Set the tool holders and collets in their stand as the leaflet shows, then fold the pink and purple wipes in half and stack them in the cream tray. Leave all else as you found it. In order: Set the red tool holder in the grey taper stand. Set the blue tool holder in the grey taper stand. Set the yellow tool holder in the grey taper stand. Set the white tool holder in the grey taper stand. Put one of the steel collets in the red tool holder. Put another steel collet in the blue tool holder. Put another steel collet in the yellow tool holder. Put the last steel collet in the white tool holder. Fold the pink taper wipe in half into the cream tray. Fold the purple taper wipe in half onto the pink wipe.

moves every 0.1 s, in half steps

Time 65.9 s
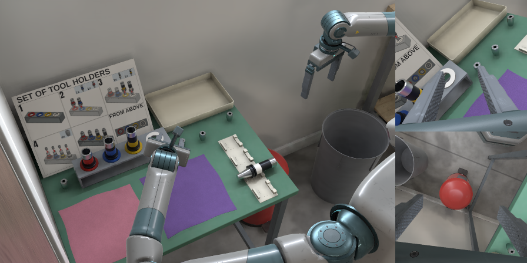C549 R611787547500600500423500436128e694732557 L487795496502561579595523479056e478758356

L602520495459526520500
L602522495459526520500
L601522494459526520500
L601520494459526520500
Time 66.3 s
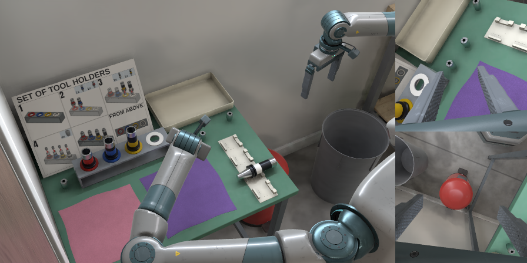C549 R611787547500600500423500436128e694732557 L503799495505578562588527460056e476753370

Re496502501 L600520492459526520500e500460615
L601518491460526522500
L600518492460526522500
L600518492460526522500
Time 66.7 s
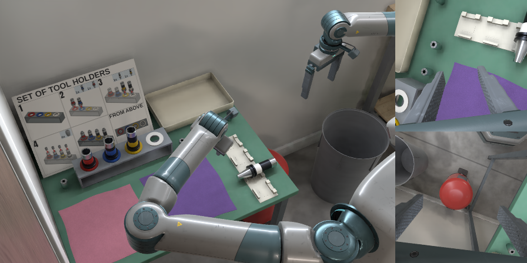C549 R611787547500600500423500436128e694732557 L520802494502590543577525442056e477746389

L600518492459526520500
L598516491459526520500
L598514491459526520500
L597514492460526522500
